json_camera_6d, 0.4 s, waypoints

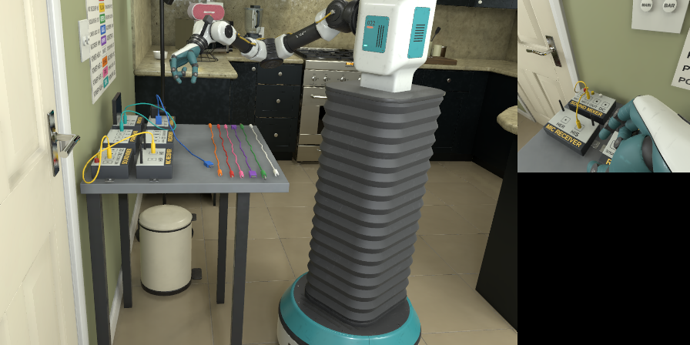R -234 -299 1507, 21 94 -28, -93 10 -36, 17, tips 15 24 125, 15 70 125, 7 43 74, -10 40 66, -21 39 60. Base. Camera 1338, 6 -94 -34
{"arm": {"position": [-0.234, -0.299, 1.507], "rotation": [0.310, -0.336, -0.889, -0.928, 0.096, -0.360], "gripper": 0.017, "thumb": [0.015, 0.024, 0.125], "index": [0.015, 0.070, 0.125], "middle": [0.007, 0.043, 0.074], "ring": [-0.010, 0.040, 0.066], "little": [-0.021, 0.039, 0.060]}, "base": [0.000, 0.000, 0.000]}

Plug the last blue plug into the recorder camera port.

{"arm": {"position": [-0.184, -0.234, 1.450], "rotation": [0.363, -0.409, -0.838, -0.890, 0.114, -0.441], "gripper": 0.017, "thumb": [0.015, 0.025, 0.125], "index": [0.015, 0.069, 0.125], "middle": [0.007, 0.043, 0.074], "ring": [-0.010, 0.040, 0.066], "little": [-0.021, 0.039, 0.059]}, "base": [0.000, 0.000, 0.000]}
